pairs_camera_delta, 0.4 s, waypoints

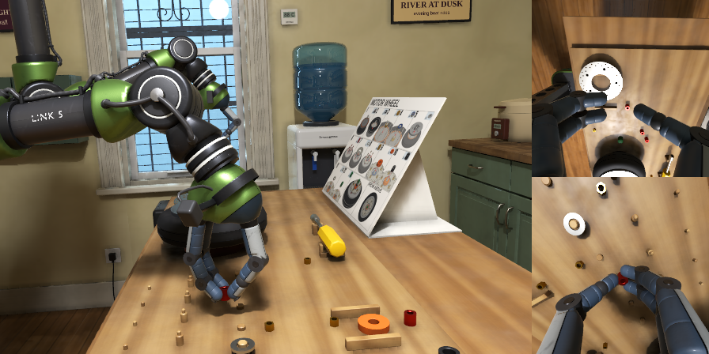R -49 136 549, 0 98 20, -94 -7 33, 3, tips 0 -11 145, 12 9 147, -12 11 147. L -134 -91 1156, 4 98 18, 100 -4 0, 30, tips 0 24 129, 12 -23 131, -12 -23 131. Base. Camera 284, -4 -98 -18

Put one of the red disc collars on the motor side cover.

R: position x=-49 y=-92 z=+118 rotation rx=+0.8 ry=+13.4 rz=+2.7 grip=-3 thumb thumb_x=+0 thumb_y=+3 thumb_z=-1 index index_x=+0 index_y=-2 index_z=+0 middle middle_x=+0 middle_y=-3 middle_z=-2 | L: position x=+0 y=+0 z=+0 grip=+1 thumb thumb_x=+0 thumb_y=+0 thumb_z=+0 index index_x=+0 index_y=+0 index_z=+0 middle middle_x=+0 middle_y=+0 middle_z=+0 | base forward=+0 left=+0 turn_left=+0.0
